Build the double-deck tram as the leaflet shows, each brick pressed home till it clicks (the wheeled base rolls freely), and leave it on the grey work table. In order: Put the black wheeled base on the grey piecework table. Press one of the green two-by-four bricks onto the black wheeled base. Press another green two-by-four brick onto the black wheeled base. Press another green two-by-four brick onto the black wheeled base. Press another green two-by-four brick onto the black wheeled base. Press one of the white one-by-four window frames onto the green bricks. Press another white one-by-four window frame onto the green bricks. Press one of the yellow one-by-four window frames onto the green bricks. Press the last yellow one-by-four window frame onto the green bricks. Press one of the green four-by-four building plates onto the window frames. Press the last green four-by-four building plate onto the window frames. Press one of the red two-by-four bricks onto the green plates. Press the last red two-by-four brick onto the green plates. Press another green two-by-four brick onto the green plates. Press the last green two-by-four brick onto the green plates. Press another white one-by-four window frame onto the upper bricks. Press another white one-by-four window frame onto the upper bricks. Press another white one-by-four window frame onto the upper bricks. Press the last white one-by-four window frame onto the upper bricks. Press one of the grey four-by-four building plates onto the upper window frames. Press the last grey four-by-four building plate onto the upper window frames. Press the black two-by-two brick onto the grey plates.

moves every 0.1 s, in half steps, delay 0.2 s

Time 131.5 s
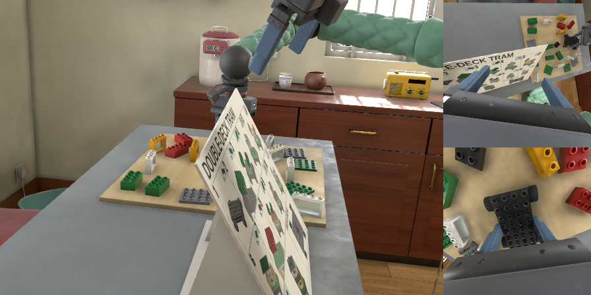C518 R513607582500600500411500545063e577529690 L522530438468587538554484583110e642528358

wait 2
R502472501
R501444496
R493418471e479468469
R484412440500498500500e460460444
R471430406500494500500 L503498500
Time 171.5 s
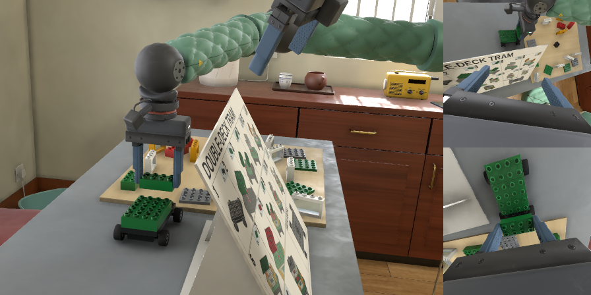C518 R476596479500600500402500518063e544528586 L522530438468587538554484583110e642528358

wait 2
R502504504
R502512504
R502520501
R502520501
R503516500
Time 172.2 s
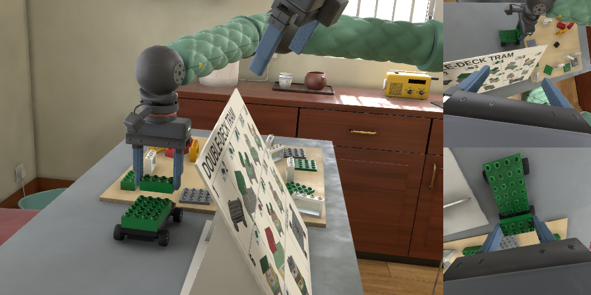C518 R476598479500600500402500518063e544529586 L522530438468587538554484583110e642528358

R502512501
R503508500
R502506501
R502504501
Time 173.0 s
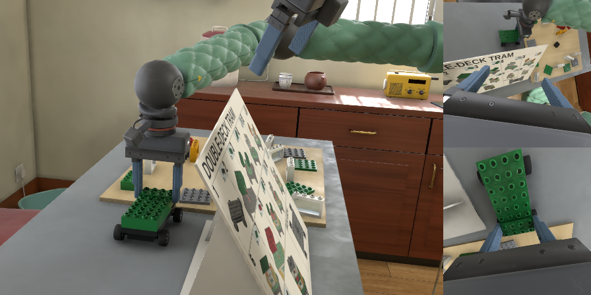C518 R476603478500600500402500518063e544532585 L522530438468587538554484583110e642528358

R502518501
R503524503
R502528504
hold
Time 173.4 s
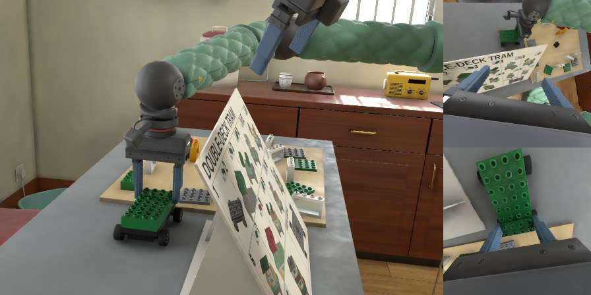C518 R476604478499600500402499518063e544533585 L522530438468587538554484583110e642528358

hold
R502510504
R502500504
R502496504
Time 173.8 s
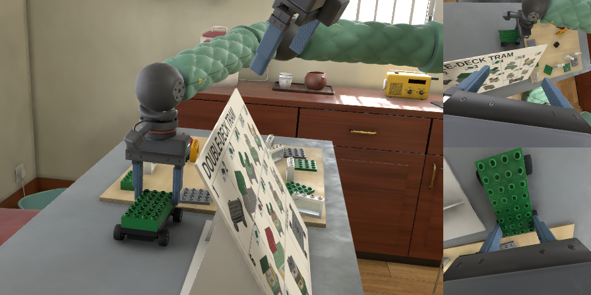C518 R476605478499600500402499518063e544533585 L522530438468587538554484583110e641528358

hold
hold
hold
hold
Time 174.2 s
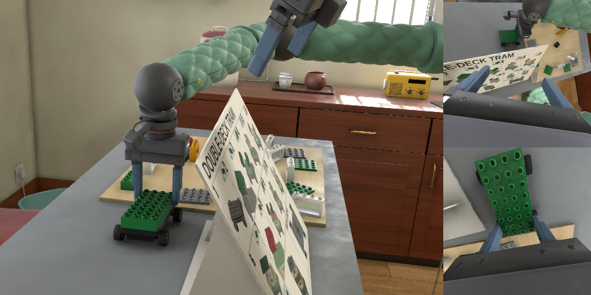C518 R476604478500600500402500517063e544533585 L522530438468587538554484583110e641528358

R502496501500502500511
hold
hold
hold
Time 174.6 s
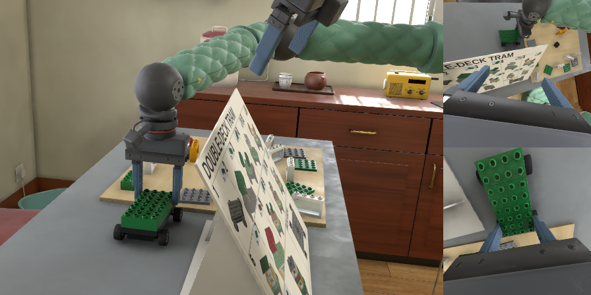C518 R476604478500600500402500518063e544533585 L522530438468587538554484583110e642528358

hold
hold
R505474507500500500503
R509452515500506500500
R516446531499526502500
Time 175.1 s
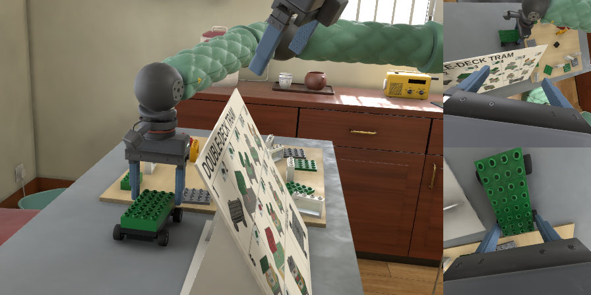C518 R476604478500600500402500518077e544533585 L522530438468587538554484583110e642528358

R527460546500546500500e499476536
R530474558500556500500
R533486558498558499500
R537494559498562499500
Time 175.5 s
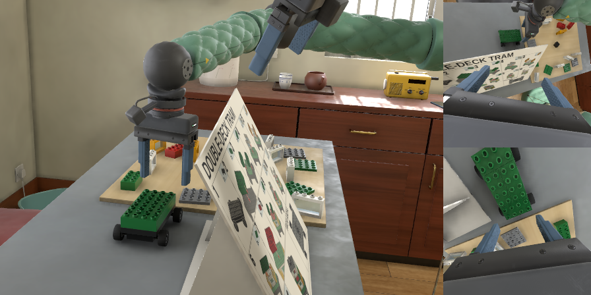C518 R479595485499600500408499540077e544526593 L522530438468587538554484583110e642528358

R544496554500560500500
R552498548500562500500
R557496541500562500500
R561494532500562497500
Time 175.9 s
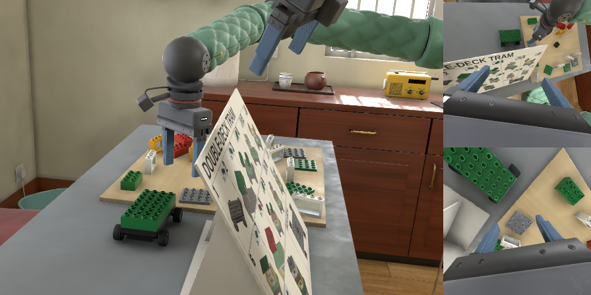C518 R487594496499600500433499575077e544522608 L522530438468587538554484583110e642528358

R565496525500560497500
R568502522501560498500
R567504519500558500500e503492515
R553514515500538500500
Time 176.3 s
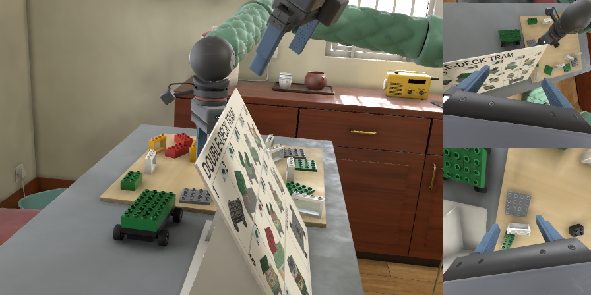C518 R500594502500600500472500596077e545519619 L522530438468587538554484583110e642528358

R538520510500520500500
R521522507
R507512504
hold
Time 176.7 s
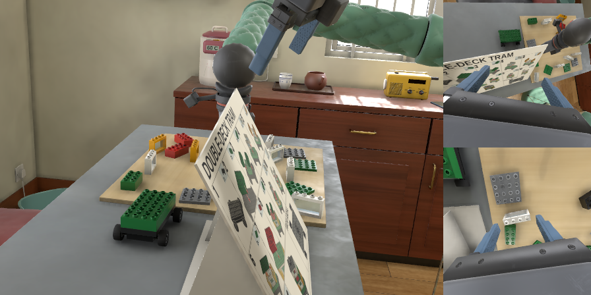C518 R510598504499600500496500600077e546517623 L522530438468587538554484583110e642528358

hold
hold
R502510501
R500524500
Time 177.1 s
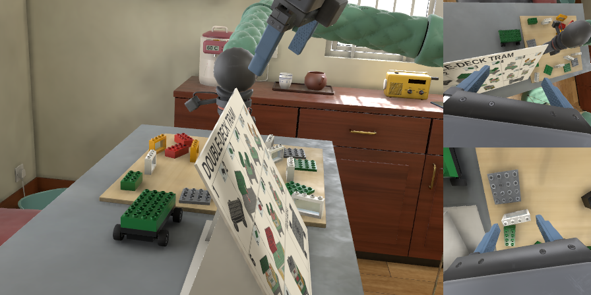C518 R510599504500600500496500600077e546518624 L522530438468587538554484583110e642528358

R500530500
R502524501
R503518503
R503512503
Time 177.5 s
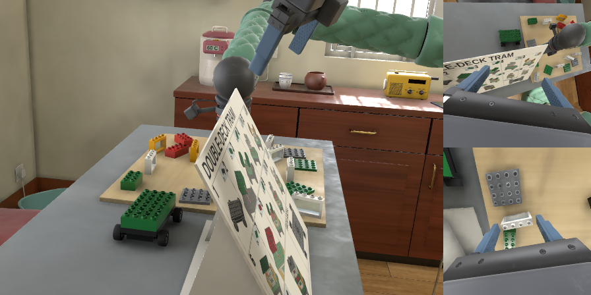C518 R510604504500600500496500600077e546521623 L522530438468587538554484583110e642528358

R500506503
hold
hold
R502496501500500500474
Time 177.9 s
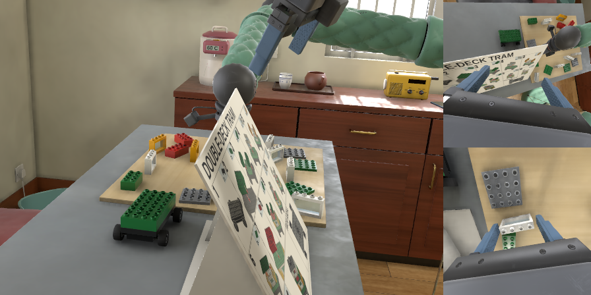C518 R510607504500600500496500600077e546522623 L522530438468587538554484583110e642528358

hold
hold
hold
hold
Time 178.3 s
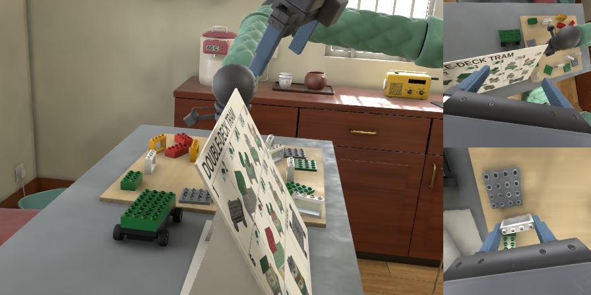C518 R510607504500600500496500600063e546523623 L522530438468587538554484583110e642528358

hold
R502484501
R499468502
R489450504
R476442504498502499500
R453438503498506499500
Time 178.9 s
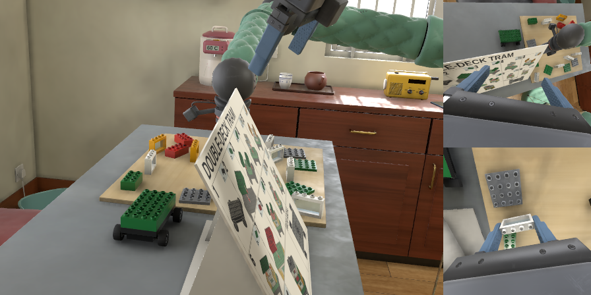C518 R509603504500600500496500600063e546521623 L522530438468587538554484583110e642528358

R435444504500508500500
R416452498500508500500e496494455
R404466491502508501500
R407482478500510503500
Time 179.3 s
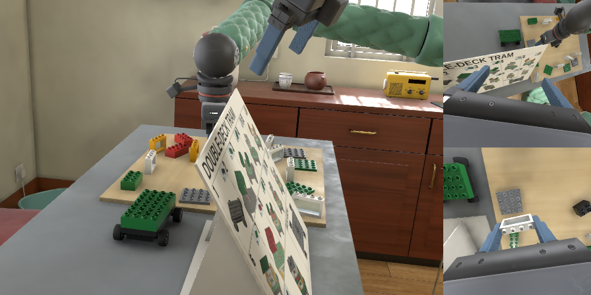C518 R498591504500600500500500600063e546517622 L522530438468587538554484583110e642528358

R415492464499510502500
R439496445499510502500
R461496424500510503500
R489498406500510503500
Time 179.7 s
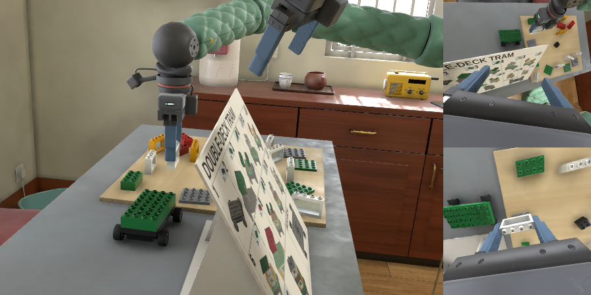C518 R479588499501600500507500600063e545518610 L522530438468587538554484583110e642528358

R507500397499510502500
R519506402499508502500
R520510418500506500500
R520512438500504500500
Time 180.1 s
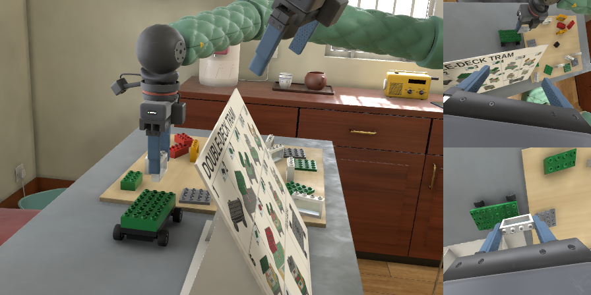C518 R476588479500600500514500599063e545520589 L522530438468587538554484583110e642528358

R514512457499504502500
R511512478
R506512492
hold
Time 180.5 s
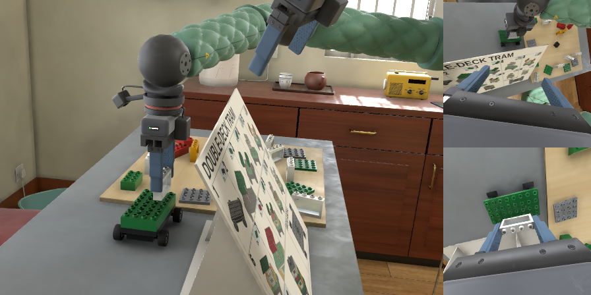C518 R479592467500600500517500598063e546523576 L522530438468587538554484583110e641528358

hold
hold
hold
hold
hold
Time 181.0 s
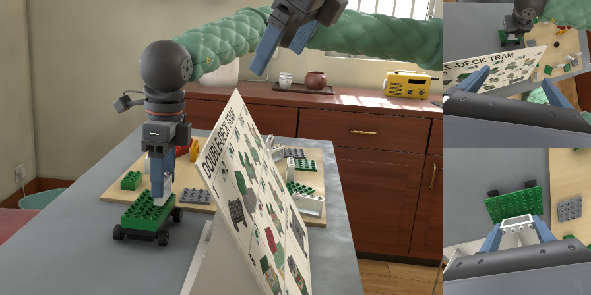C518 R479593466500600500517500598063e546524575 L522530438468587538554484583110e642528358

R502504501
R502510501
R502512501
R502504504
R502502504
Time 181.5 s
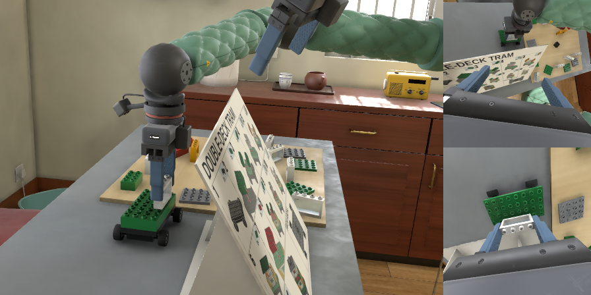C518 R479595466500600500517500598063e546524575 L522530438468587538554484583110e642528358

R502504504
R503512503
R502520501
R502526501
